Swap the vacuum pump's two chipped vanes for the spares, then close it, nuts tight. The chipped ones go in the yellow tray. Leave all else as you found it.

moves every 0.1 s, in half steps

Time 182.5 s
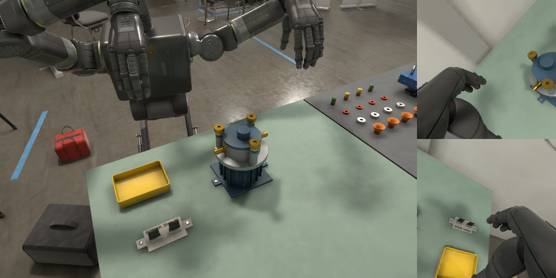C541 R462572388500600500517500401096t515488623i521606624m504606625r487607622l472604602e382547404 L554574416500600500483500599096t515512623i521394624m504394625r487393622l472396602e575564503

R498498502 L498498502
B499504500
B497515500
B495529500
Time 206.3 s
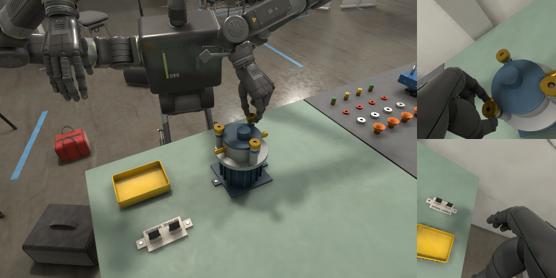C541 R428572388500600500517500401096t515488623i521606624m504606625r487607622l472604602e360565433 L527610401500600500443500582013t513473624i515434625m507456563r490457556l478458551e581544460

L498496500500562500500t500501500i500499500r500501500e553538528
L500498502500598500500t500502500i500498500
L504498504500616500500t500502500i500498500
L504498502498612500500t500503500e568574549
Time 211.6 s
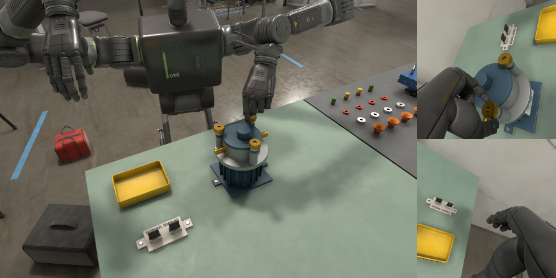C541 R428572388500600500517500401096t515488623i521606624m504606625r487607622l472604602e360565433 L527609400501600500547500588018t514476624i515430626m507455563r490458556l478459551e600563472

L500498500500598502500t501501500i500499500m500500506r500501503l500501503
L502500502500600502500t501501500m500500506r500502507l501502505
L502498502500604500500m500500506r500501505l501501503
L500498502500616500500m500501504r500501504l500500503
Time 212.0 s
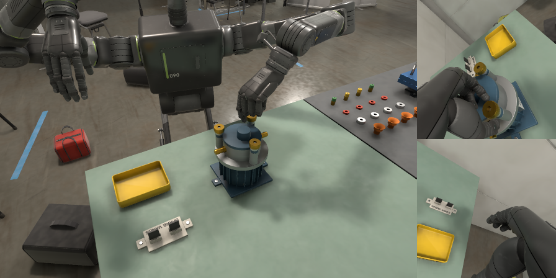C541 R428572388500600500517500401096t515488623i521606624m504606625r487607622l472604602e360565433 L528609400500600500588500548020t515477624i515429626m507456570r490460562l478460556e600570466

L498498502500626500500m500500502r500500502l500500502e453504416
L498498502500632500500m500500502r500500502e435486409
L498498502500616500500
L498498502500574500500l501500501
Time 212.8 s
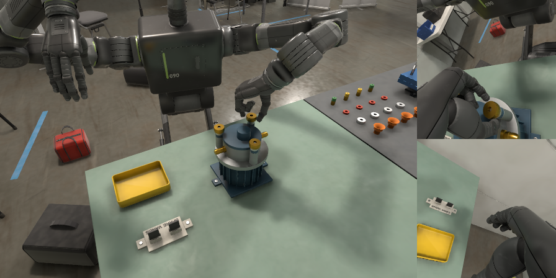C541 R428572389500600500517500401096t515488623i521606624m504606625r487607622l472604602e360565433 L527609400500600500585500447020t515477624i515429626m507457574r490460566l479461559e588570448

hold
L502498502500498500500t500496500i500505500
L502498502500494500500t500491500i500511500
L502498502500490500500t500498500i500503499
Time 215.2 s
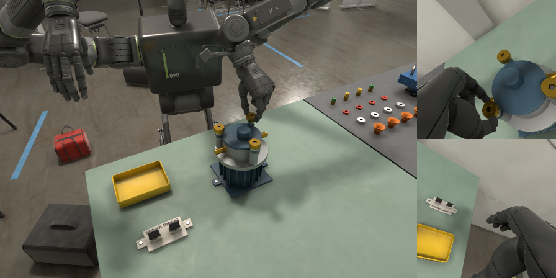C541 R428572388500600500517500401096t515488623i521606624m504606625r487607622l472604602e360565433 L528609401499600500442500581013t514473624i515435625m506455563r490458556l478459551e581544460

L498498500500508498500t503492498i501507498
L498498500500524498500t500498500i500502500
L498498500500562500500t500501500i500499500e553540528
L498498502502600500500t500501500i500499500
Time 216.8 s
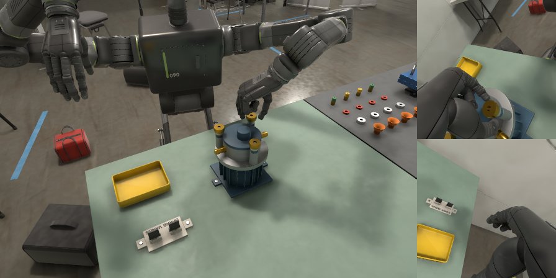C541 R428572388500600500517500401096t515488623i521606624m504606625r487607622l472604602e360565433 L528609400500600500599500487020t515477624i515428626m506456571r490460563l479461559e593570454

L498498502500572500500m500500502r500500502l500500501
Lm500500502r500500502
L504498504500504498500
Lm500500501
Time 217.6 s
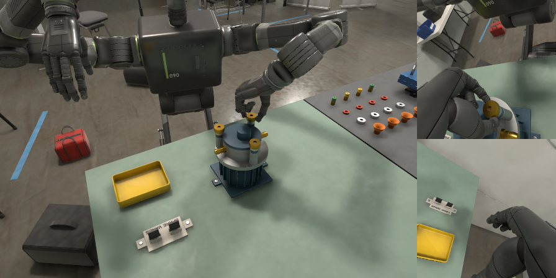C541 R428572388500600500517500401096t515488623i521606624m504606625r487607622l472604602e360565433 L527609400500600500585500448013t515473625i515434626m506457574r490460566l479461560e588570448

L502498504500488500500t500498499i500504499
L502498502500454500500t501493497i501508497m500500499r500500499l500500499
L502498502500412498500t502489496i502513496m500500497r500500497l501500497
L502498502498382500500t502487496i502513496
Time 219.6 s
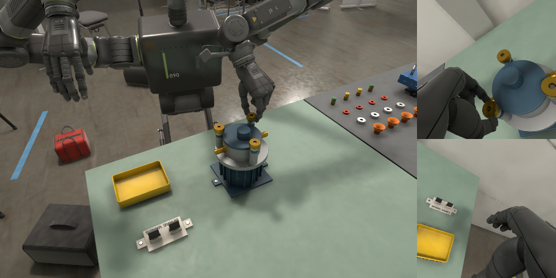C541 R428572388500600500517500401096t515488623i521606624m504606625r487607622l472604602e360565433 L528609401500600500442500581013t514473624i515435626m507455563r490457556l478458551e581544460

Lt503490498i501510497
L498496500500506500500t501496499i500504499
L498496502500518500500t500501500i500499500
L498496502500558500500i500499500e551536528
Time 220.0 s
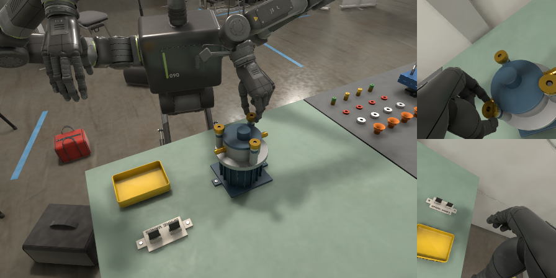C541 R428572388500600500517500401096t515488623i521606624m504606625r487607622l472604602e360565433 L527609400500600500449500586015t514474624i515433626m507455563r490457556l478458551e582545460

L500498502500598500500t500502500i500498500
L504500502500616502500t500502500i500499500
L504498502500610502500t500504500i500497500e570576549
L502498502498604502500t500502500i500496500m500501503r500501502l500501501
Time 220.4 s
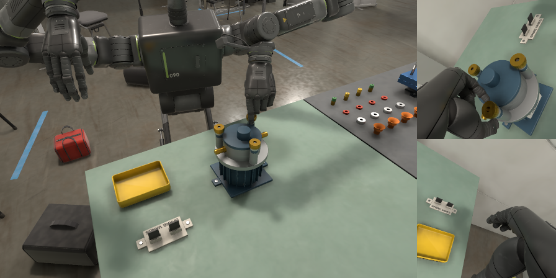C541 R428572389500600500517500401096t515488623i521606624m504606625r487607622l472604602e360565433 L527609400500600501520499598019t514477624i515430626m507455563r490457556l478458551e596557469

L500498502498602500500t501501500i500497500m500501507r500504504l501503503
L500496502498600500500i500499500m500502507r500501505l501503504e522550503
L500496502500598502500m500500506r500501503l501501505
L500498500500600502500m500500502r500499504l500500504
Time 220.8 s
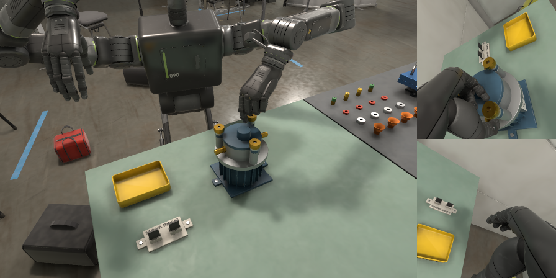C541 R428572388500600500517500401096t515488623i521606624m504606625r487607622l472604602e360565433 L527609400500600500577500563020t514477624i515428626m507457571r490459561l479461556e601568470

L500500500500602502500m500500502r500499504l501501503e488534449
L500500502500614500500m500500502r500499503l500500502
L500500502500626500500r500500502l500500502e455504420
L498496502500632500500m499500502e437482414
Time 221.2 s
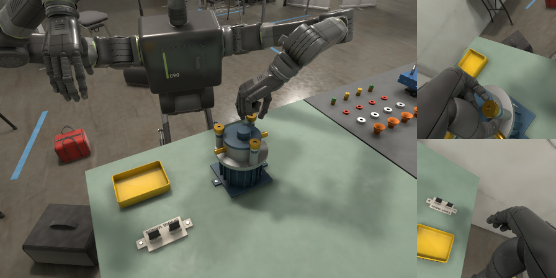C541 R428572388500600500517500401096t515488623i521606624m504606625r487607622l472604602e360565433 L528609400500600500600500490020t514477624i515428626m507457573r490459565l478461559e597572459

L498496502500620500500m499499502r500501501
L498498502500578500500
L500500502500534500500r500501501
hold
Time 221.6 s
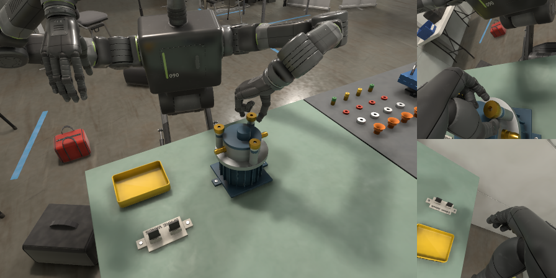C541 R428572388500600500517500401096t515488623i521606624m504606625r487607622l472604602e360565433 L527609400499600500585501447020t514477624i515428626m506456574r490460566l478461560e588570448

L504498504
Li500502500
L502498502500498498500t500494500i500507500
L500498502500494498500t501489500i501512500
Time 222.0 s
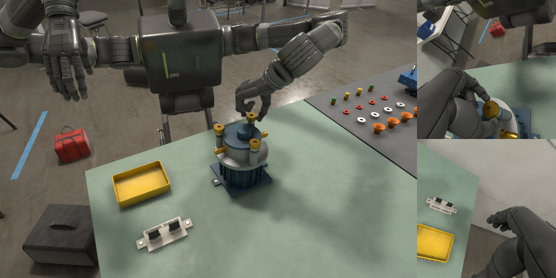C541 R428572388500600500517500401096t515488623i521606624m504606625r487607622l472604602e360565433 L527609400500600500585500448015t515474624i515432626m506456574r490460566l478461560e588570448

L500498502500492500500t501497500i501505499
L500498502500488500500t501494498i501508497m500500498r500500498l501500498
L502500502500460500500t501489497i501511496m500500497r500500497
L502498502500416498500m500500497r500500497l501499497
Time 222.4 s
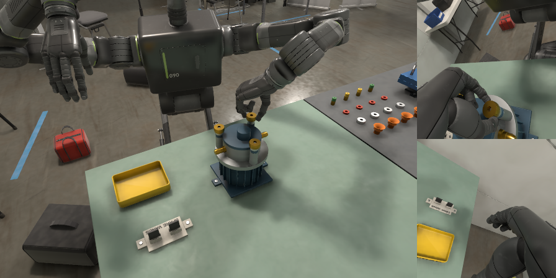C541 R428572388500600500517500401096t515488623i521606624m504606625r487607622l472604602e360565433 L527609400500600500593500465013t514473624i515434625m506456572r490460564l479461558e589570450

L504496502498384500500m500500497r500500497
L502496502498372500500m500500497r500500497l501500498
L502498502498380502500m500500497r500500497l500500498
L500496502498392502500e519470567
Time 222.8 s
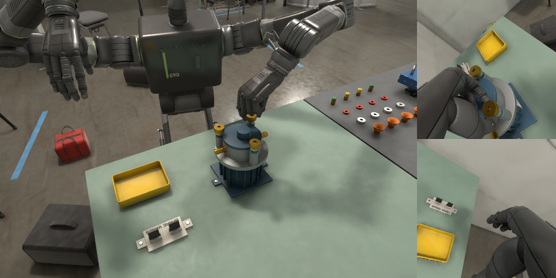C541 R428572389500600500517500401096t515488623i521606624m504606625r487607622l472604602e360565433 L528609400501600500590499544012t514472624i515434625m506456569r490460560l479460555e598565467

L500496502498400502500m500500497r500500497l500500498
L500498502498402500500
L500496502498404500500t503490497m500500497r500499497l500499498
L498496502500406500500
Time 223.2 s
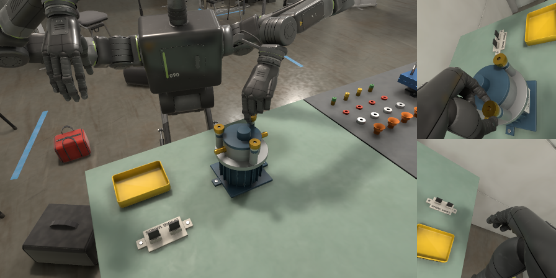C541 R428572388500600500517500401096t515488623i521606624m504606625r487607622l472604602e360565433 L528609400500600500544500590012t514472624i515434625m506456565r490459557l479460552e597555475

L500496502500402500500m500500497l500499499
L500498502500400500500e435422481
L500496502500392500500m500499498r499499499l500499499e438454452
L498496500500382500500e445492414
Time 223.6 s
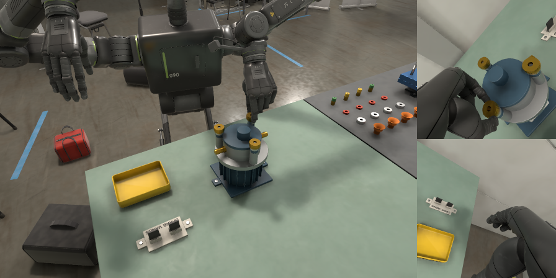C541 R428572388500600500517500401096t515488623i521606624m504606625r487607622l472604602e360565433 L528609401500600501476499597013t515472624i515434625m506455562r490459556l478458551e586542472

L498498500498396500500e456514408
L498496502498438500500r500498499
L500496502
hold
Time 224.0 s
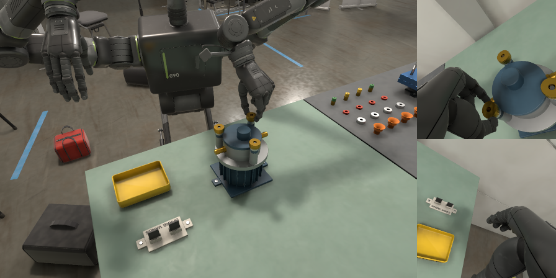C541 R428572388500600500517500401096t515488623i521606624m504606625r487607622l472604602e360565433 L528609400500600499442501581013t514473624i515435625m506455562r490457555l478458551e580543460

hold
hold
hold
L500496502500508500500t502494499i501505499
L500496502500522500500t500499500i500501500e520516507
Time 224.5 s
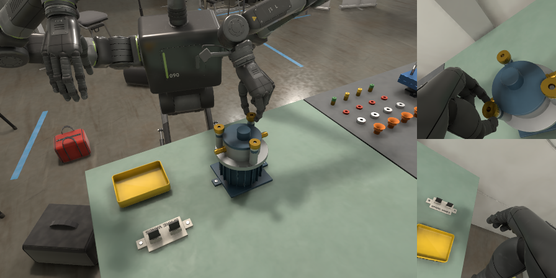C541 R428572388500600500517500401096t515488623i521606624m504606625r487607622l472604602e360565433 L528609400500600500443500582014t514473624i515435625m506455562r490457555l478458551e581543460

L500498502500562500500t500501500i500499500
L500498502500600500500t500501500i500499500
L502500504500616500500t500502500i500498500e584578555
L504498504500612500500t500502500
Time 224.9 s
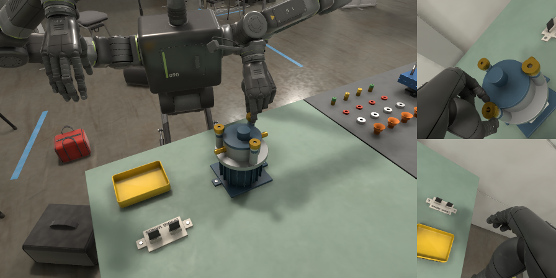C541 R428572388500600500517500401096t515488623i521606624m504606625r487607622l472604602e360565433 L527609400500600500495500600017t514475624i515432625m506455562r490457555l478458551e593553468

L502500502500606502500
L500498500500600502500e535562515
L500498502500598502500i500498500m500501504r500502504l501502502
L500498502500598502500m500502507l501502503
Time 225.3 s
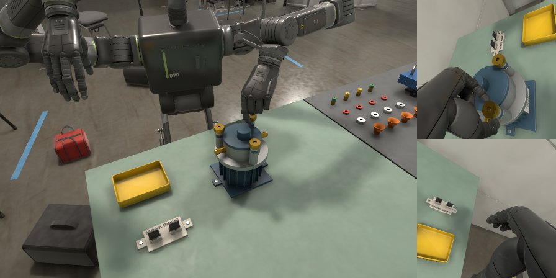C541 R428572388500600500517500401096t515488623i521606624m504606625r487607622l472604602e360565433 L527609400501600501560499580019t514477624i515431625m506455563r490457556l478459551e601565471

L500498502500600502500m500501508r500502507l501502506
L500498502500604500500m500500506r500500504e486534445
L500498502500616500500t501501500m500500505r500500504l500501503
L500500502500628500500m500500502l500500502e453502418
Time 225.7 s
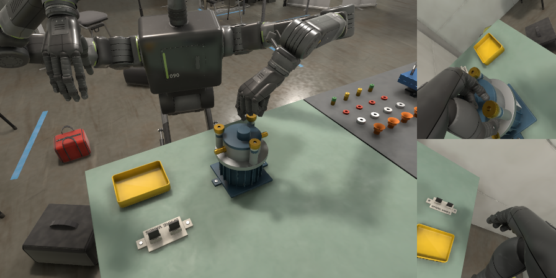C541 R428572388500600500517500401096t515488623i521606624m504606625r487607622l472604602e360565433 L528609401501600501598499521019t514477624i515429625m506457572r490459563l479461557e599572462

L498498502500632502500m500500502r500500502l500500502e435480411
L498496502500616500500r500500502
L498498502500572500500
Lr500501501
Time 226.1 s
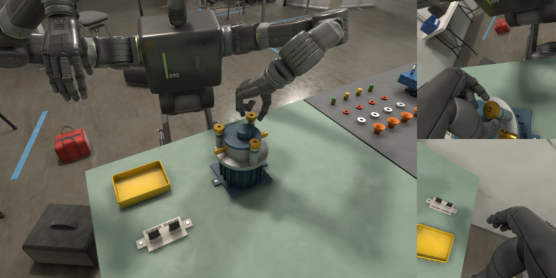C541 R428572388500600500517500401096t515488623i521606624m504606625r487607622l472604602e360565433 L527609400499600500586501449020t515478624i515429625m506457574r490459565l479461559e588570448

hold
hold
hold
hold
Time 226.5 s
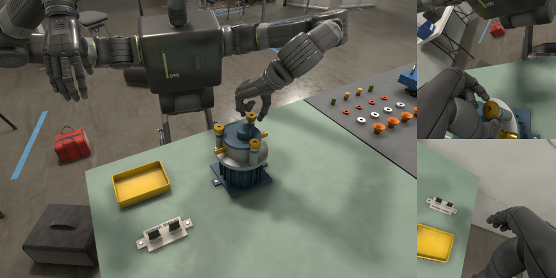C541 R428572388500600500517500401096t515488623i521606624m504606625r487607622l472604602e360565433 L527609400500600500585500447020t515478624i515429625m506457574r490460566l479461559e587570448

L500498502500498500500t500497500i500504500
L500498502500494500500t500491500i501510500
L502498502500490500500t500489500i501511500
L502498502498480500500t500498500i500503499
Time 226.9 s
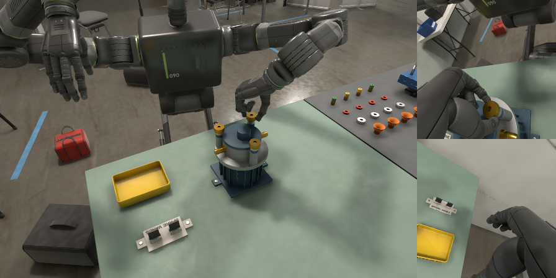C541 R428572388500600500517500401096t515488623i521606624m504606625r487607622l472604602e360565433 L527609400500600500587500450013t515473625i515434626m506457574r490460566l479461559e588569448

L500498502498442500500t501495498i501507497m500500498r500500498l500500499
L500498502500402498500t501491497i501511496m500500497r500500497l501500497
L502498504500378500500t502490497i501510497m500500497r500500497
L502496504498374502500t502489497i501510497m500500497r500500497l501499497
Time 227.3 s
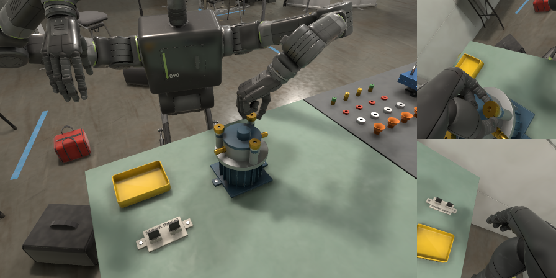C541 R428572388500600500517500401096t515488623i521606624m504606625r487607622l472604602e360565433 L527609400501600501600499503012t514473624i515435625m506457571r490460563l479461557e595567460

L502496504498382502500m500500497r500500497e531474581
L500496502498392502500i502511497m500500497r500500497l500500498
L498496502498400502500t503490498m500500497r500500497l500500498
L498496502498406500500
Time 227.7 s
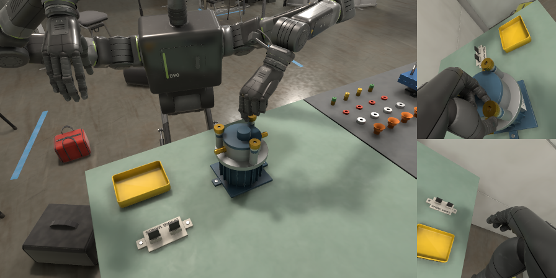C541 R428572388500600500517500401096t515488623i521606624m504606625r487607622l472604602e360565433 L528609400500600500571500571012t514473624i516434625m506457567r490460560l479460554e599560473

L498496504500410500500m500500497r500499497l500499498
L498496504500408500500
L498496502500404500500
L498496502500402498500m500499498r500499499l500499499e439436472
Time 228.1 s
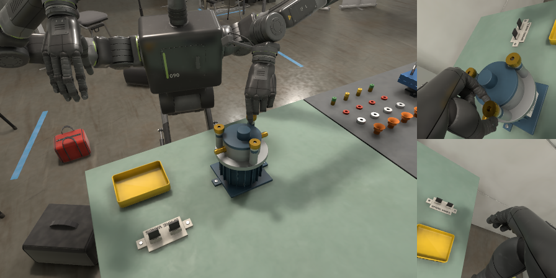C541 R428572388500600500517500401096t515488623i521606624m504606625r487607622l472604602e360565433 L528609400499600501516499599012t514473624i516435625m506457564r490459557l478459552e591545476

L498498502500394498500e446470440
L498498502498382498500e450502406
L498496502498404498500t504490498r499499499e457514414
L498496500498448498500
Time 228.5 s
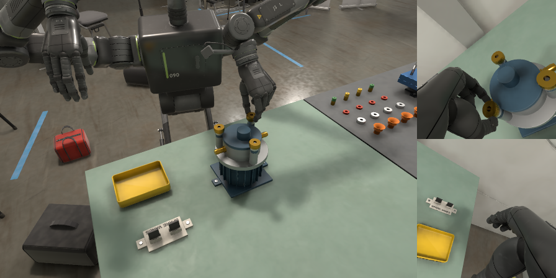C541 R428572388500600500517500401096t515488623i521606624m504606625r487607622l472604602e360565433 L528609401500600500453500588013t514473624i516434625m506456563r490458556l478459551e581543462

hold
L498496502
L498496502500498500500
hold
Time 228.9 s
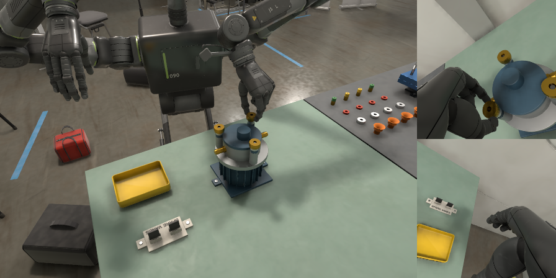C541 R428572388500600500517500401096t515488623i521606624m504606625r487607622l472604602e360565433 L528609401500600500442500581013t514473624i516435625m506456563r490458556l478459551e580543460

hold
L498496502500508500500t503492498i500507498r500499500
L498496502500524500500t501498500i500502500r500499500
L498498500500564500500t500501500i500499500r500501500e553538528
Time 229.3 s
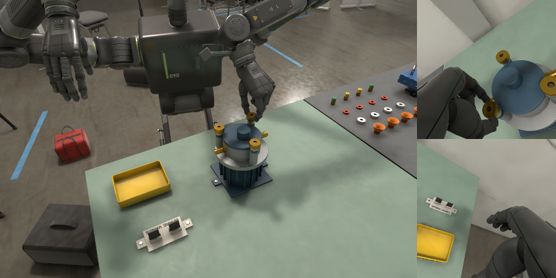C541 R428572388500600500517500401096t515488623i521606624m504606625r487607622l472604602e360565433 L528609401500600500447500585013t514473624i515434625m506456563r490457556l478459551e582544461

L498498500500600500500t500502500i501499500r500501500
L502498502500614500500t500502500i501499500e584578553
L504498504500610500500t500502500i501498500
L502498502500606502500t500502500i500498500
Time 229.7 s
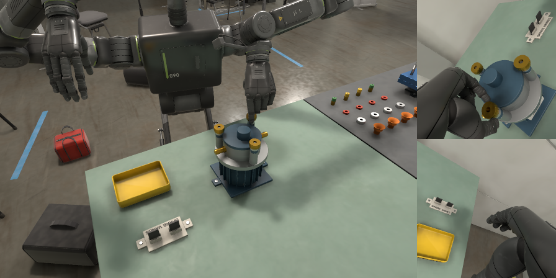C541 R428572388500600500517500401096t515488623i521606624m504606625r487607622l472604602e360565433 L527609401501600501513499599017t514476624i516432625m506456563r490458556l478459551e596557470

L500498502498602502500e537562517
L500498502498598502500i499499500m500501505r500501502l500501503
L500498502500600500500i499499500m500502507r500501506
L500498500500602500500t501501500i500498500m500501507r500501505l501502504e499540464
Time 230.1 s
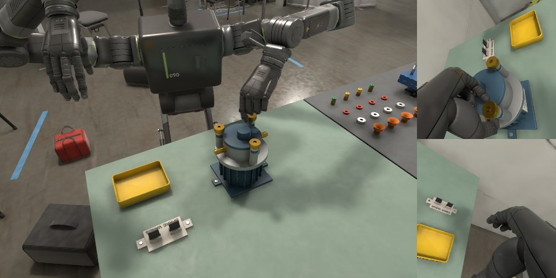C541 R428572388500600500517500401096t515488623i521606624m504606625r487607622l472604602e360565433 L527609401500600500566500575019t514477624i515430625m506456566r490459558l478459553e601567471

L500498500500606500500m500500506l501501504
L500500502500616500500i500499500m500499504r500500502l501501504
L500498502500624500500m500499503r500500502l500500504e455500422
L498498502500630500500r500500502l500500502e437484414
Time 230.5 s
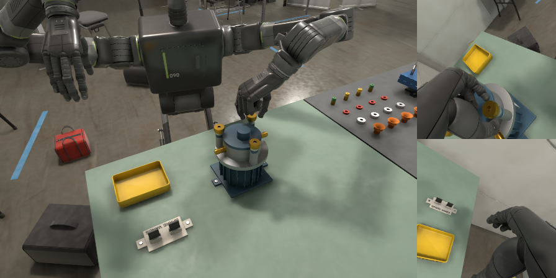C541 R428572388500600500517500401096t515488623i521606624m504606625r487607622l472604602e360565433 L528609400501600500600499499020t515478624i515429625m507457573r490460563l479461558e596571458

L498496502500618500500r500500502
L498498502502574500500r500500502
hold
Lr500500501
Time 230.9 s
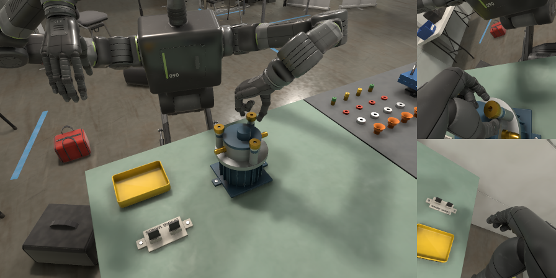C541 R428572388500600500517500401096t515488623i521606624m504606625r487607622l472604602e360565433 L527609400499600500585501447020t515478624i515429625m507456574r490460565l478461559e587570448

hold
hold
hold
L500500502500496500500t500496500i500503500
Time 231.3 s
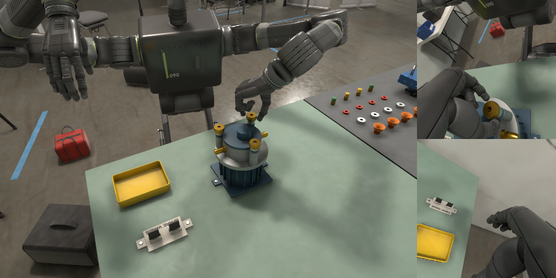C541 R428572388500600500517500401096t515488623i521606624m504606625r487607622l472604602e360565433 L527609400500600500585500447020t515478624i515429625m507456574r490460566l478461559e587570447

L502500502498494500500t500491500i500509500
L502500502498490500500t500489500i500511500
L500498502500482500500t500498499i500502499
L500498502500450500500t501495498i501505498m500500498r500500498l501500498
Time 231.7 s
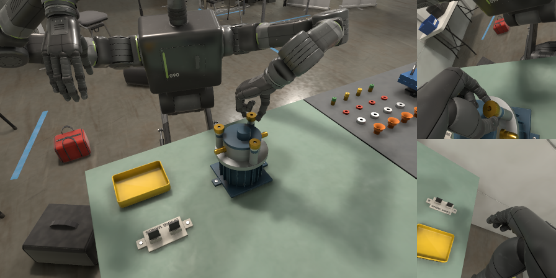C541 R428572388500600500517500401096t515488623i521606624m504606625r487607622l472604602e360565433 L527609400500600500588500453013t514473625i515434626m507456574r490460566l478461559e588569449

L500498502500414500500t502490497i502508497m500500497r500500497
L502496504498390500500m500500497r500500497l501500497
L502496504498386500500t502489498i501509498m500500497r500500497
L500496504498388502500m500500497r500500497l501500498
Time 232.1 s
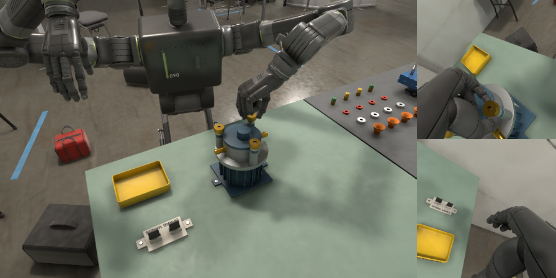C541 R428572388500600500517500401096t515488623i521606624m504606625r487607622l472604602e360565433 L528609400501600500599499517012t514472624i516434625m507456571r490460562l479461556e597566463

L500498502500392502500i501510498m500500497r500500497l500500498
L498496502500396502500m500500497r500500497l500500498
L498496502498402500500
L498496504498406500500t504489497m500500497r500499497l500499498
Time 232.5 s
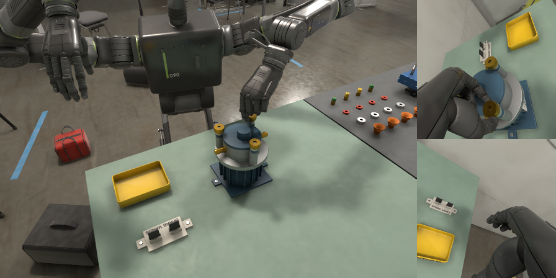C541 R428572388500600500517500401096t515488623i521606624m504606625r487607622l472604602e360565433 L528609400500600501570499571012t514472624i516434625m507456567r490460559l479461554e598557474

L498496504498408500500e461428515
L498496502500408500500m500500497l500499498
L498496502500402498500e441436478
L498494502500394498500m500499498r500499499l500499499e444462450
